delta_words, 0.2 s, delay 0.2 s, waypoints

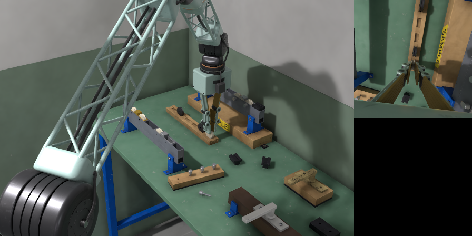R 126 926 1529, 0 100 0, 84 0 55, 12. Base. Camera 991, 0 50 86, 100 0 0

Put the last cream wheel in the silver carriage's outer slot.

R left 6 up 18 near 6 tipaway 1 tipright 1 close 5 B500500500
